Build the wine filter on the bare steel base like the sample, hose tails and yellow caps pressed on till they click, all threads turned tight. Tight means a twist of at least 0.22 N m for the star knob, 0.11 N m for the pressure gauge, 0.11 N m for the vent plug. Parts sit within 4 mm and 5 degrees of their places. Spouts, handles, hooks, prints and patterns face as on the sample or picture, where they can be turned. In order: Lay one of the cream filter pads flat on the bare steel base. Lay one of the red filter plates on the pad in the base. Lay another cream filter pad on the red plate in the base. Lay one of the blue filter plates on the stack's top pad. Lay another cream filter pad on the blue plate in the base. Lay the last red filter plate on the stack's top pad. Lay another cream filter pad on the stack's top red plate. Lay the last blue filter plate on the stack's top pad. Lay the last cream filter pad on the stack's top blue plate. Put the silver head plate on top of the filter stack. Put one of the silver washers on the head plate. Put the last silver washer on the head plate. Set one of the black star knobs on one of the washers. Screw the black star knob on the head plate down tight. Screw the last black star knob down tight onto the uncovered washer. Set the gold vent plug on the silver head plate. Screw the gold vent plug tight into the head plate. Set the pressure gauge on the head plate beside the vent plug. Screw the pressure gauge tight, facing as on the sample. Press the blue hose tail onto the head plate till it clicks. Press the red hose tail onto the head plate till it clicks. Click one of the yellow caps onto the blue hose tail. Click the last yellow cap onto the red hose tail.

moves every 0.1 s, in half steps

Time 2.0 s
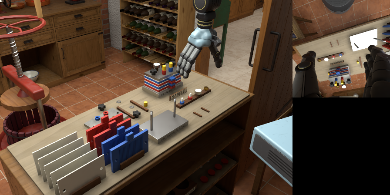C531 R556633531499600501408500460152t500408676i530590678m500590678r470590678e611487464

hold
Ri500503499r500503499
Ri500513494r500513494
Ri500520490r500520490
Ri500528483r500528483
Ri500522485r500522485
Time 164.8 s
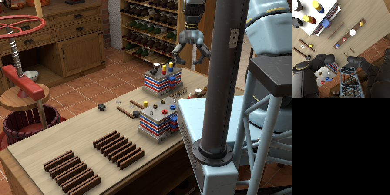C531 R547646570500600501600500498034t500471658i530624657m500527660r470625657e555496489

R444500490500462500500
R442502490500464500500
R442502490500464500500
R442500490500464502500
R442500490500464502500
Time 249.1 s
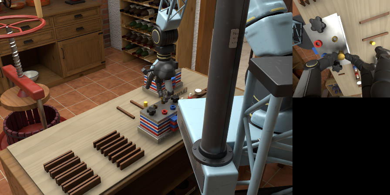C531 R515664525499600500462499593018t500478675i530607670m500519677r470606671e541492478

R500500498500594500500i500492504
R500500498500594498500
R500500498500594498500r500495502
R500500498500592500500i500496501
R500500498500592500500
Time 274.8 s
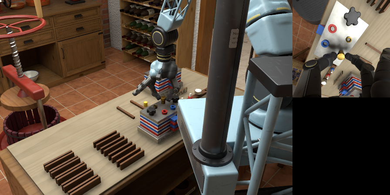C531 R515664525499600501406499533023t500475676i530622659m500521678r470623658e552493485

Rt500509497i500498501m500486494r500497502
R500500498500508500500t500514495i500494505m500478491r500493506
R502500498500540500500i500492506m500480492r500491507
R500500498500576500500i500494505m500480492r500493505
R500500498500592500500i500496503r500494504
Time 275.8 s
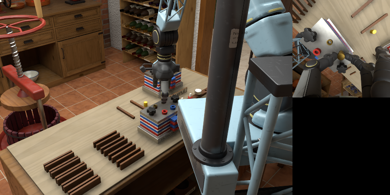C531 R516665525499600500506500600018t500477675i530606671m500519677r470602674e538493478

R500500498500596498500i500494503r500500499
R498500498500594500500i500495503r500498501
R498500498500594500500i500496502r500494503
R498498498500588500500i500496502r500494503
R498498498500554500500
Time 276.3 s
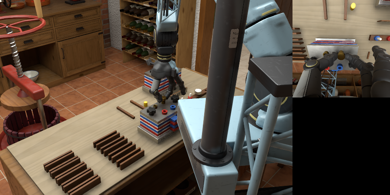C531 R516665525499600500575500566018t500478675i530600674m500519677r470598675e527494472

R498500498500518500500
Ri500498501m500479492r500497501
hold
Rt500509497m500484494r500499500
Rt500503499i500500499m500494498r500501500
Rt500499500i500501499m500501500r500502499
R498500498500498500500
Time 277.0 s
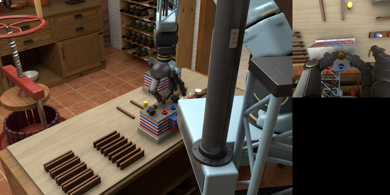C531 R515665525499600501581500559021t500477675i530597675m500521678r470596676e526494471

R500500500500490500500t500499500
R500500500500460500500t500498500m500499500
R500500500500426500500t500498500m500500499
R502500500500408500500m500500499
R502500500500404500500
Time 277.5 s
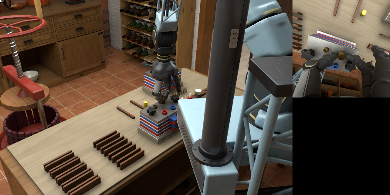C531 R515665524500600501552499585024t500475675i530598675m500523678r470596675e531493474

R500500500498406500500
R500498500498406500500
R502498500500406500500
R502500500500406502500i500504499m500501500r500504498
R500500500498406500500t500499501i500513493m500501501r500516491
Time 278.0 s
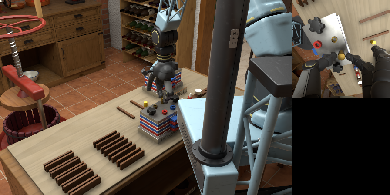C531 R515664524500600501456499590025t500475675i530599674m500523677r470597675e542492480

R500500500500406500500i500516490r500519489
R500500500500406500500i500517488m500501501r500519488
R502500500500414500500t500499500i500513490m500501500r500513491
R502500500498446500500i500510492r500509493
hold
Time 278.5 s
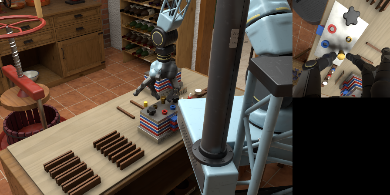C531 R516664524500600501406500533028t500473676i530621660m500525678r470622660e551493485

Ri500504497r500503497
hold
Rt500501500i500501499m500499500
R500500500500500500500t500505500m500496500
hold
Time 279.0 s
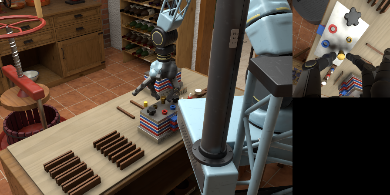C531 R516665524500600500405500533026t500474676i530624657m500524678r470621660e551493485

Rt500505500m500496500
Rt500499500m500496500
Rt500505498i500499501m500493497r500503497
R500500500500508502500t500517493i500494505m500475489r500500499
R500500500500540500500t500529487i500493506m500460478r500497503
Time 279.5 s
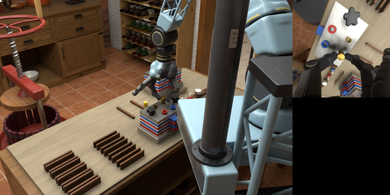C531 R516665524500600500408500539018t500478675i530622660m500520677r470619662e552493485

R500498500500576500500t500532484i500492506m500456474r500494505
R500498500502592500500i500492506r500493505
R500498500502596500500i500492506m500456474r500493505
R500498500500596500500i500492505r500494504
R500498500500594500500i500492505r500494504
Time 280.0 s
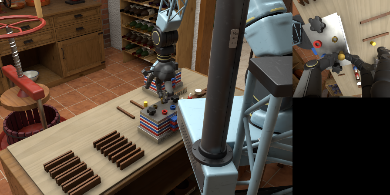C531 R515665524499600501470499596017t500479675i530609668m500519677r470610669e542493480

R500498500500594500500i500492505r500494504
R500498500500594498500i500492505r500494503
R500498500500594498500t500530485i500492505
R500498498500592500500i500493504r500497501
R500498498500574500500r500495502
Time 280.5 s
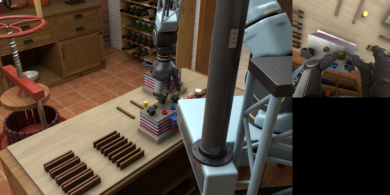C531 R515665525499600501555500584017t500479675i530599675m500519677r470602673e531493474

R500498498500556500500r500494503
R500498498500548500500r500494503
R500498498500544500500
R502498498500528500500
R502498496
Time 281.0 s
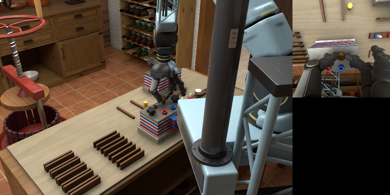C531 R515665525499600501580500560017t500479675i530597676m500519677r470596676e526494471

R502498496498502500500
hold
hold
Rt500523490m500465482r500499500
R502498496500502500500t500508497m500487495
Rt500499500m500500501r500501500
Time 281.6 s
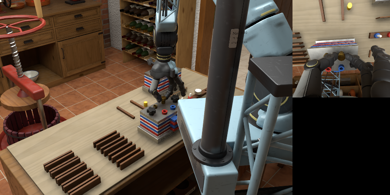C531 R515665525499600501581500559018t500479675i530597676m500520677r470595676e526494471

Rm500501500r500501500
R502500496t500499500
R502498498m500500499
R500482498t500498499m500501499
R500462498500496500500t500493500i500509495m500506500r500509495
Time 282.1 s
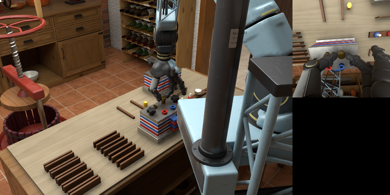C531 R515663525499600501581500558023t500477675i530597676m500523677r470596676e526493470

R500438500500486500500t500488500i500516491m500511500r500517490
R502420500500476500500t500487501i500516490m500512501r500518489
R502412500500468500500i500513491r500516489
R500410500498466500500i500507495r500513490
R500410500498464498500i500508494r500510492
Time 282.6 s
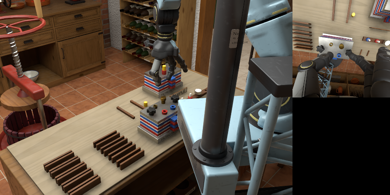C531 R515640524499600501563500577049t500463676i530616665m500535678r470620661e535481458

R500410502498464498500
R500412502500464500500i500506495
R502418504500464500500i500505495
R507432508498464500500i500505495r500501499
R511448515498464500500i500504496
